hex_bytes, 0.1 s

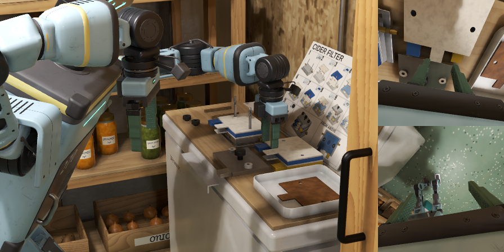R -100 446 1144, 0 100 0, -17 0 -99, 110. L 205 664 1624, -1 100 0, 32 1 -95, 46. Base. Camera 748, -1 35 94, 100 3 0

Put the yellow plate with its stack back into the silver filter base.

80080080080080080000082A89280F800800800959800800800
